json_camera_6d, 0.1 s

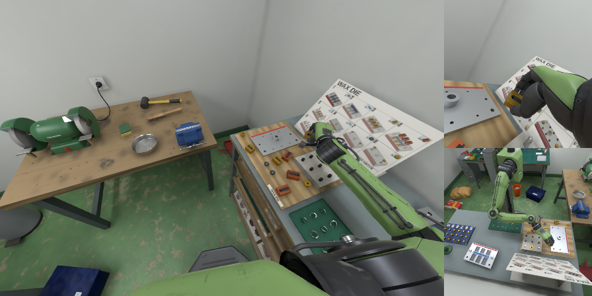R 412 -59 686, 14 14 98, 38 -92 8, 29, tips 15 25 124, 23 69 125, 6 69 125, -10 42 56. Base. Camera 605, 0 -64 -77
{"arm": {"position": [0.412, -0.059, 0.686], "rotation": [-0.912, -0.365, 0.187, 0.384, -0.920, 0.080], "gripper": 0.029, "thumb": [0.015, 0.025, 0.124], "index": [0.023, 0.069, 0.125], "middle": [0.006, 0.069, 0.125], "ring": [-0.010, 0.042, 0.056]}, "base": [0.000, 0.000, 0.000]}

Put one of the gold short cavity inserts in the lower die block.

{"arm": {"position": [0.416, -0.066, 0.680], "rotation": [-0.967, -0.219, 0.131, 0.231, -0.970, 0.077], "gripper": 0.014, "thumb": [0.016, 0.044, 0.119], "index": [0.023, 0.061, 0.123], "middle": [0.006, 0.059, 0.122], "ring": [-0.010, 0.043, 0.056]}, "base": [0.000, 0.000, 0.000]}
